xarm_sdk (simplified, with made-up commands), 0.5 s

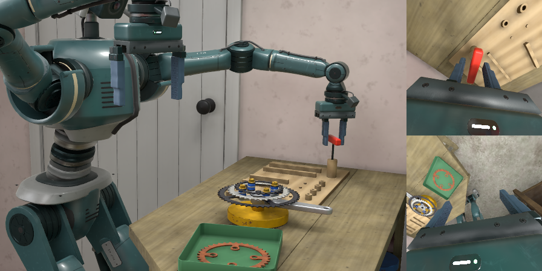R 436 -400 1206, 0 1 -100, -39 -92 0, 110. L 558 483 975, 0 1 -100, -82 -57 0, 40. Base. Camera 945 -1261 1339, -42 89 -20, 90 43 1
right.set_servo_cartesian([435.8, -399.9, 1206.0, -179.8, 0.4, -22.7])
right.set_gripper_position(850)
left.set_servo_cartesian([558.1, 482.9, 974.6, -179.7, 0.5, -55.1])
left.set_gripper_position(308)
base.move(0.0, 0.0, 0.0)

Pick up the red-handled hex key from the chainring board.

right.set_servo_cartesian([435.8, -400.0, 1205.7, -179.8, 0.4, -22.7])
left.set_servo_cartesian([557.9, 483.8, 936.6, -179.6, 0.4, -55.1])
